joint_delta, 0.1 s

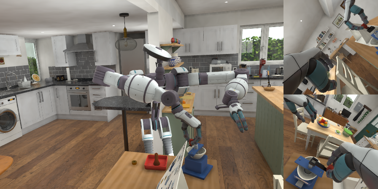R joints 133 35 -117 96 -81 41 -163, 773 -29 217, -8 0 -100, 73 68 -6, 12, tips 22 41 153, 34 74 154, 9 72 154. L joints 125 73 -113 123 17 -37 62, 745 299 229, 57 7 -82, -76 44 -49, 45, tips 22 -25 153, 34 -91 154, 9 -91 155. Torso joints 482. Base. Camera 1728 -460 691, -96 18 -20, 19 98 -5

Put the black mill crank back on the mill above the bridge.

R492490501490504508491488t501514496i499493498m500493497 L500501500501499500500501t500500500i500500500m500500500 B500500500
